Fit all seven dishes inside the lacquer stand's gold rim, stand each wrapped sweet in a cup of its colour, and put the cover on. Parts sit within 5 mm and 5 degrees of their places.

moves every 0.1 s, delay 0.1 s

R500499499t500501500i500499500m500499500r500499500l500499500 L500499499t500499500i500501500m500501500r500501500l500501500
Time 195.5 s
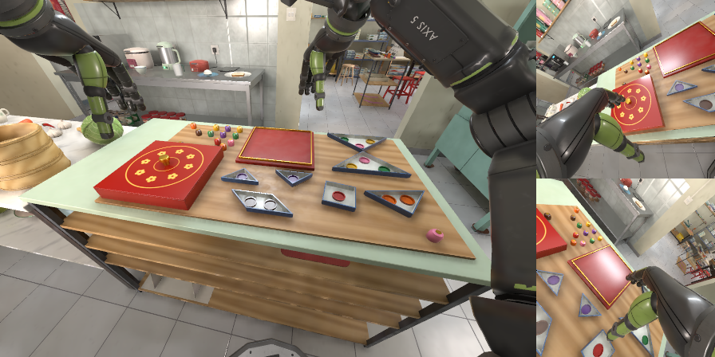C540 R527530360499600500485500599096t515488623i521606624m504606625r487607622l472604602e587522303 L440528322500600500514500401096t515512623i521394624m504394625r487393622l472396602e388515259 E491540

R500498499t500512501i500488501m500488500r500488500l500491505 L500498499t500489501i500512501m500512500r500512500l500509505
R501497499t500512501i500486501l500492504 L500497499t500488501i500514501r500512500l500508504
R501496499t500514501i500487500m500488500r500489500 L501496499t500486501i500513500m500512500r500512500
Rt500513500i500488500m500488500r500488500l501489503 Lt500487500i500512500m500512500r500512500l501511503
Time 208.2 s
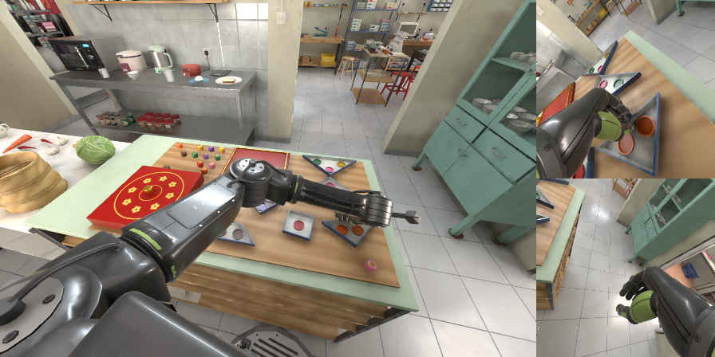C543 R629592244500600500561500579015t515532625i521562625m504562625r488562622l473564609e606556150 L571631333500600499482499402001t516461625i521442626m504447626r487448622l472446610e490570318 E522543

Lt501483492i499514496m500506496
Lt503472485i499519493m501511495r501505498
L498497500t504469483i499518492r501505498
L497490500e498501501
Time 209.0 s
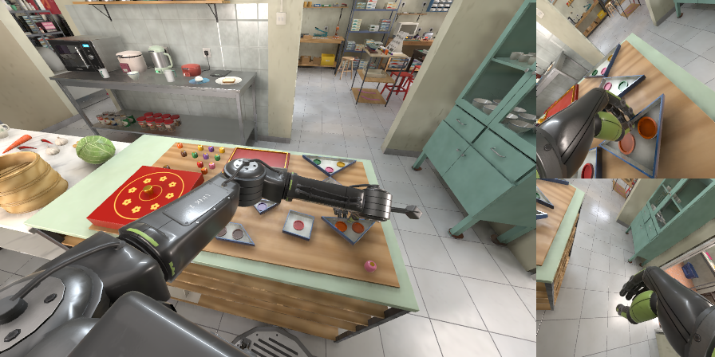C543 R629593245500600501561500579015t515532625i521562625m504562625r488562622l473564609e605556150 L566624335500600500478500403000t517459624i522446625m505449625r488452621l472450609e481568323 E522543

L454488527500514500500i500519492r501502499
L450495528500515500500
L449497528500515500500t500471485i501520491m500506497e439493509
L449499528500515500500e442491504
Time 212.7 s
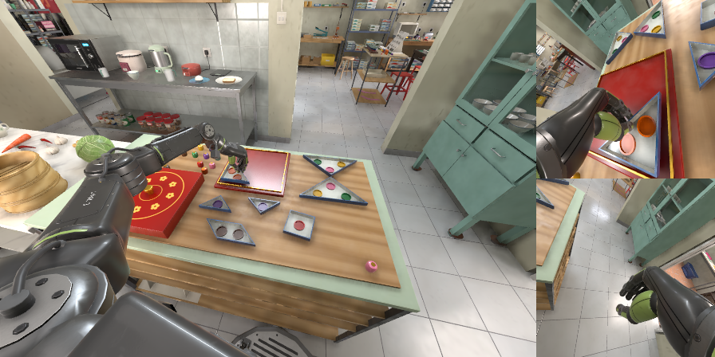C543 R630592244500600500561500579015t515532625i521562625m504562625r488562622l473564609e606556149 L473627394502600502407502465000t516460624i524447625m504449626r488452621l472450609e418567320 E522543

L493502494e493497498
L494501495
L496501497t499472486i503520490m501505497
L497501498
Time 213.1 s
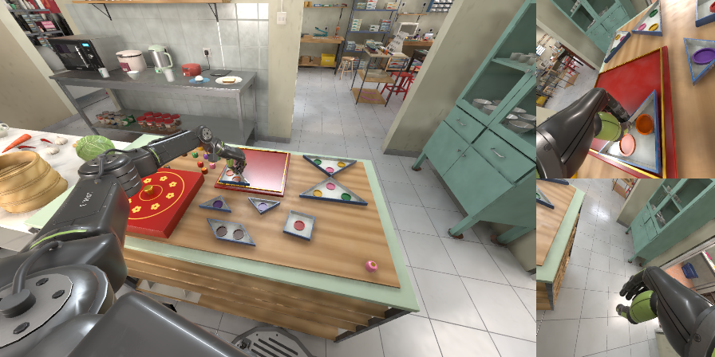C543 R630592244500600500561500579015t515532625i521562625m504562625r488562622l473564609e606556149 L471628393502600503406503465000t514459623i518446625m504448626r488453620l472450609e415567319 E522543

hold
Li498518492
hold
Li495516493m500503499
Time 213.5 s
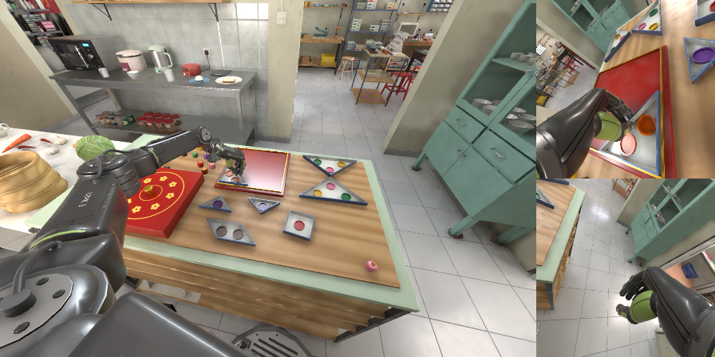C543 R630592244500600500561500579015t515532625i521562625m504562625r488562622l473564609e606556149 L470628393502600503407503464000t518460624i529447625m505450625r488454620l472450609e415567319 E522543

L499501498t494470485i491514493
Li493516492
Li498518491m500504498
Lt498479490i500515494m500504498r501505497
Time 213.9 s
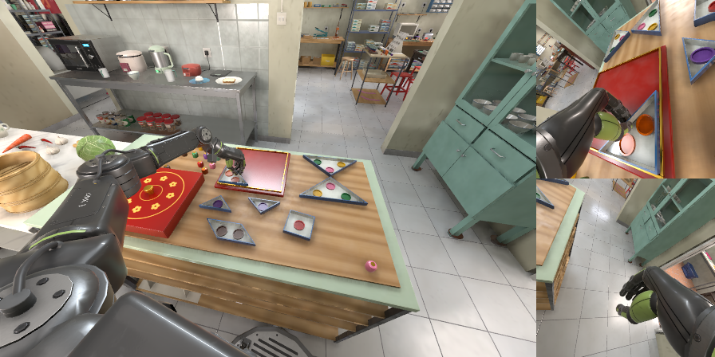C543 R630592244500600501561500579015t515532625i521562625m504562625r488562622l473564609e606556150 L470628393502600503406502465000t514459624i517446625m505448626r488453620l472450609e415567319 E522543

Lt500493497i503506498m500501499r500502499
L499501501500500500500t501501500i504498501m500499500r500499500l500499500
L500501500t500503500i501496500m500497500r500497500l500496500
Lt499504500i501494500m500495500r500496500l499495500
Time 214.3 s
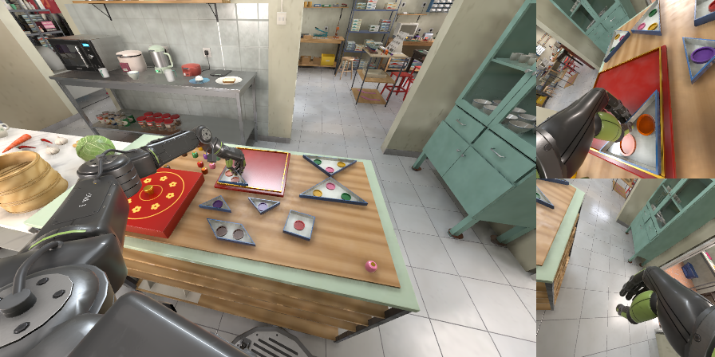C543 R630592244500600500561500579015t515532625i521562625m504562625r488562622l473564609e606556149 L470628393502600503406502465001t516461624i521444626m504447626r487452620l472449609e415567319 E522543

Lt499508500i500492500m500491500r500488500l499490500
Lt499509501i500496500r500488501l500492500
Lt499509501l501492500
Lt499508501r500496501
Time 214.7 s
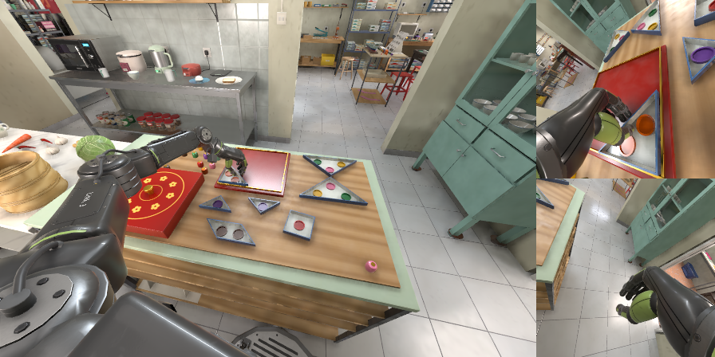C543 R630592244500600500561500579015t515532625i521562625m504562625r488562622l473564609e606556149 L470628393502600502406502465015t515468624i521437625m504438626r487439621l472438609e415567319 E522543

hold
L500498500t500505501
L499492500
L499485499
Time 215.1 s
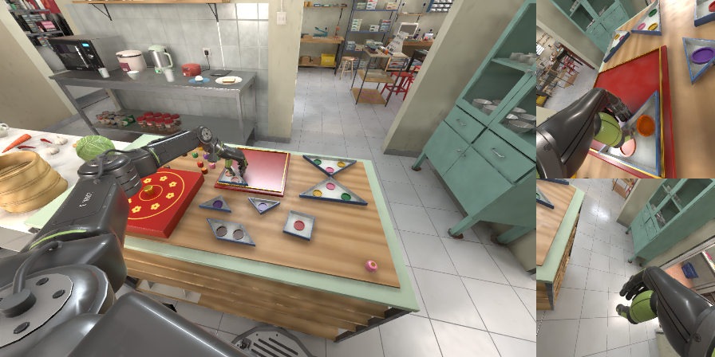C543 R630592244500600500561500579015t515532625i521562625m504562625r488562622l473564609e606556149 L470627393501600502406502465020t515473624i521438625m504438626r487438621l472436609e415566319 E522543

L499482494500498500500t500499500
L500483486500495500500t500495500
L501489472500489500500
L501495458499484500500
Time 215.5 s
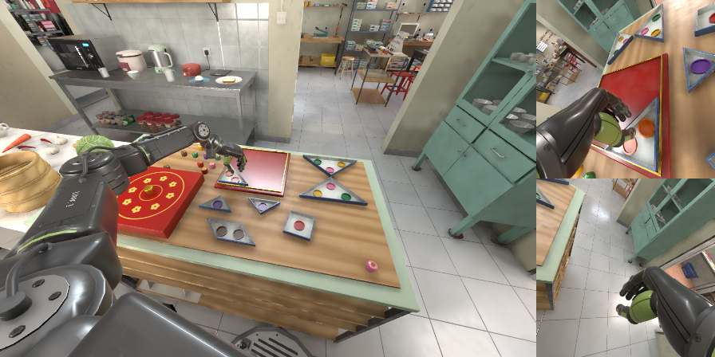C543 R630592244500600500561500579015t515532625i521562625m504562625r488562622l473564609e606556149 L470621387500600502410501457017t515470625i521438625m504438626r487438621l472436609e407562315 E522543

L502498448499481499500
L503499444499479499500
L504499442499478499500
L505499442498478499500
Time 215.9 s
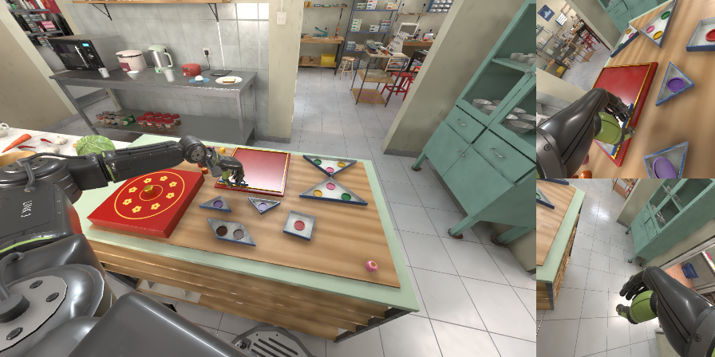C543 R630592244500600500561500579015t515532625i521562625m504562625r488562622l473564609e607556150 L471621364500600502427501431016t515469625i521438625m504438626r487438621l472436609e393558303 E522543

L504500442498478499500
L504499445498478499500
L503499449499480500500
L502500456499482500500
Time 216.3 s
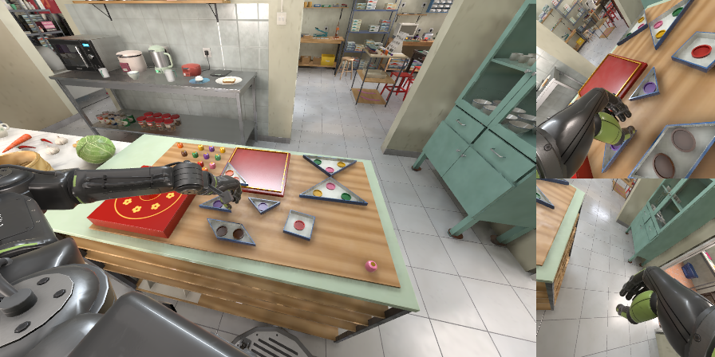C543 R630592244500600501561500579015t515532625i521562625m504562625r488562622l473564609e607556150 L472621340500600501452501412016t515469625i521438625m504438626r487438621l472436609e387558296 E522543

L502504469499487500500
L501507483498493500500
L501506493
L500503498
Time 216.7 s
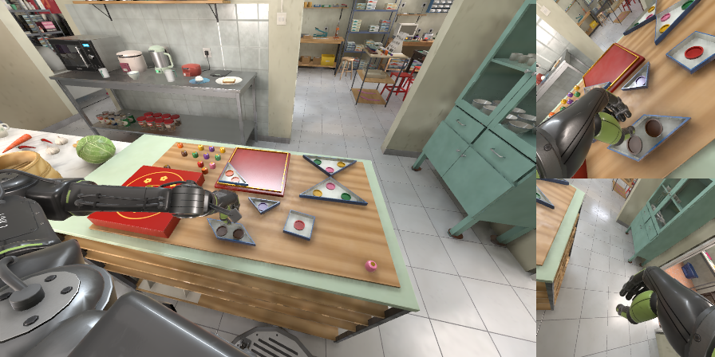C543 R630592244500600501561500579015t515532625i521562625m504562625r488562622l473564609e606556150 L472623331501600500464500407016t515469625i521438625m504438626r487438621l472436609e388559296 E522543

L500501500500500500500
hold
hold
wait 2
L500500502
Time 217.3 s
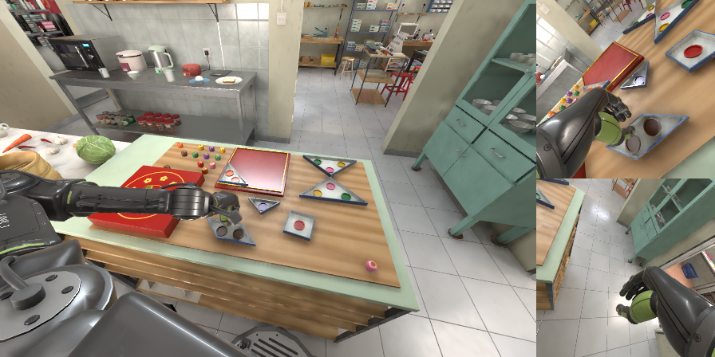C543 R630592244500600501561500579015t515532625i521562625m504562625r488562622l473564609e606556150 L472623331501600500464500407016t515469625i521438625m504438626r487438621l472436609e388559296 E522543

hold
hold
hold
L499504503
L498509505
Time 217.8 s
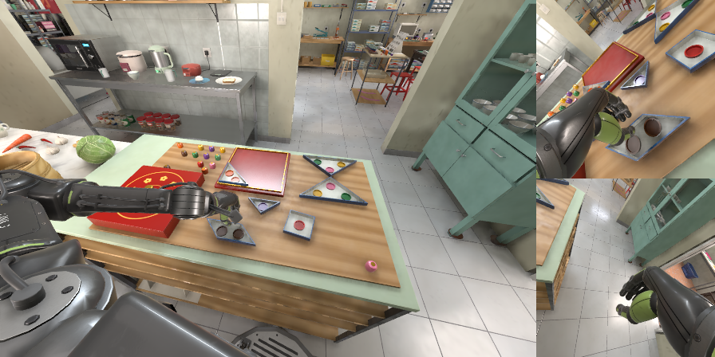C543 R630592244500600501561500579015t515532625i521562625m504562625r488562622l473564609e606556150 L472623332501600500464500407016t515469625i521438625m504438626r487438621l472436609e388559297 E522543

L498513504e502499503
L499515501t500494500i500505500m500506500r500505500l500504500e503500504
L500513501e503504503
L499511500t500494500i500505500m500506500r500505500l500504500
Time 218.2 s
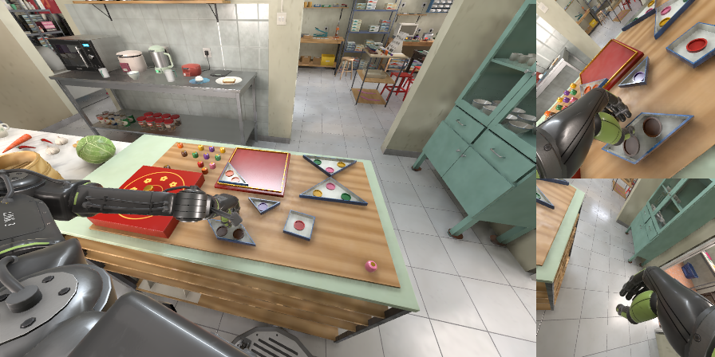C543 R630593244500600501561500579015t515532625i521562625m504562625r488562622l473564609e606556150 L472629333501600500464500407010t515466625i521440626m504441626r487440622l472438609e389560298 E522543

L499506500t500494500i500505500m500506500r500505500l500504500
Lt500495500i500505500m500506500r500505500l500504500
Lt500498499i500502499m500501499r500507500l500507500
Lt501487495i500507497m500503498
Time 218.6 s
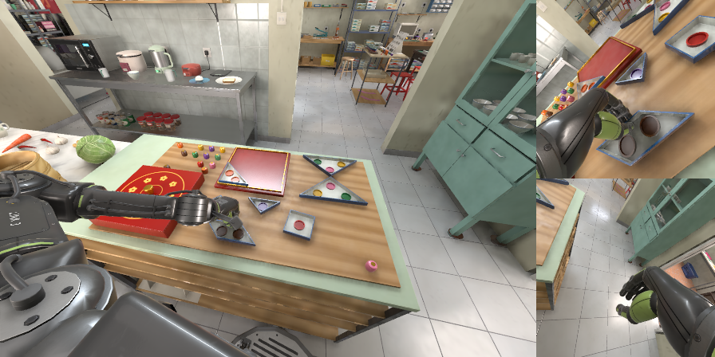C543 R630592244500600501561500579015t515532625i521562625m504562625r488562622l473564609e606556150 L471631333501600500464500407000t515461625i521444626m504447627r487447622l472443609e389561298 E522543

Lt503475488i499513494m500506496
Lt504468483i499517492m500509495r501505498
L500498501t504470484
L500491501t503470484i498518492m501509495r501506497l500501500
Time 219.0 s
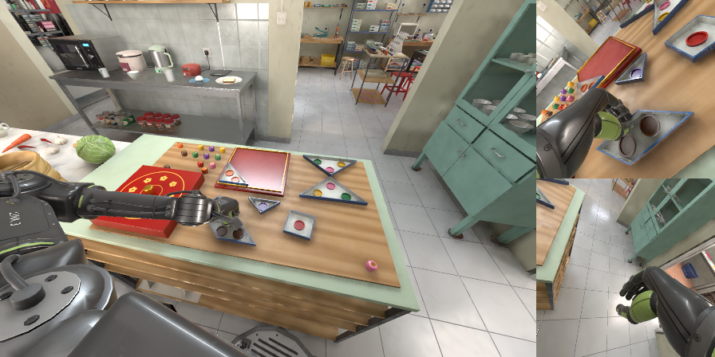C543 R630592244500600501561500579015t515532625i521562625m504562625r488562622l473564609e607556150 L471631333501600500464500407000t516458624i523445625m504447625r487450622l472448609e389561298 E522543

L501482504
L505472514
L509467526i499519491r501503499
L512473538500501500500
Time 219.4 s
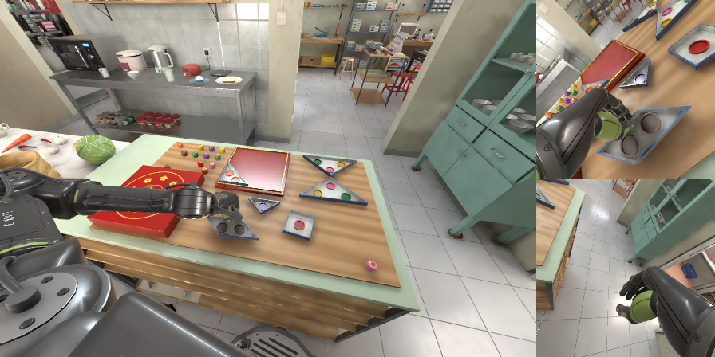C543 R630592244500600501561500579015t515532625i521562625m504562625r488562622l473564609e607556150 L473623337501600500464500407000t518457623i520444625m504448624r487454620l472449609e390558299 E522543

L515482546501501500500t499472485i501520491r501500500
L516491551501501500500
L516497552501501500500t494475487i501522490m500506497r499500500e524502524
L516499552502501500500t490474486i494519491r500502499e527502524
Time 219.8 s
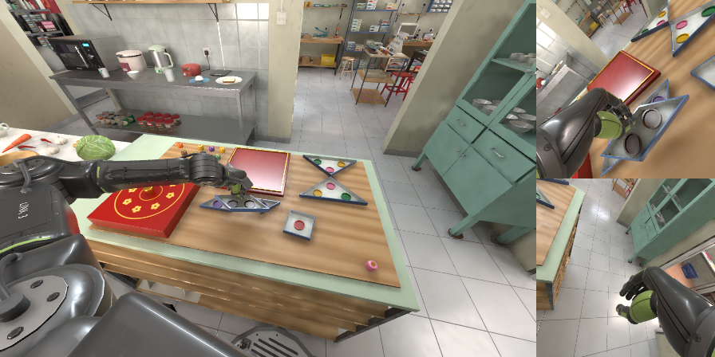C543 R630592244500600500561500579015t515532625i521562625m504562625r488562622l473564609e606556150 L479616356500600500463501407000t525456623i526444626m504449624r488453621l472449609e399559309 E522543

L516499552502502500500e528501523
L516499551502502500500t490475486i498522490r501500500
L515499550502501500500
L514500547502501500500t489475486r500501499
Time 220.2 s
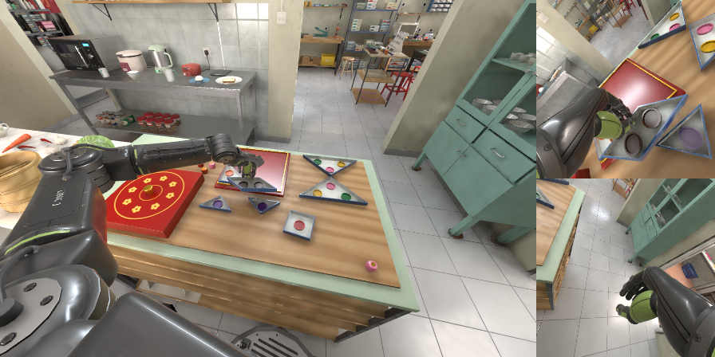C543 R630592244500600500561500579015t515532625i521562625m504562625r488562622l473564609e606556149 L487616378500600502460502408000t523455623i522443626m503450624r488455620l472449609e411560318 E522543

L512500541
L507504527502500500500t488475486
L503507514
L500506505t487475486
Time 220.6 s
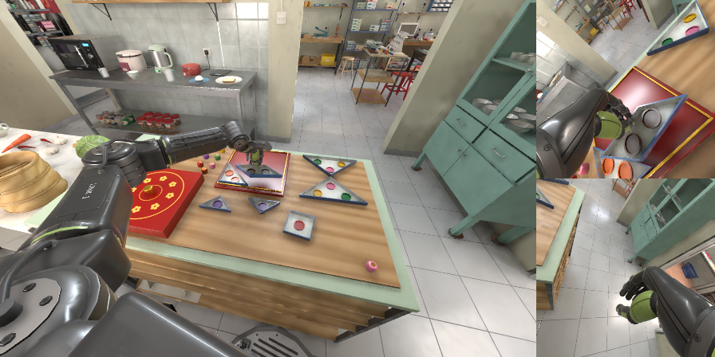C543 R630592244500600500561500579015t515532625i521562625m504562625r488562622l473564609e606556149 L491618393500600503460503409000t522455623i521443626m503450624r488455619l472449609e421562323 E522543

hold
Lt486475486
hold
hold
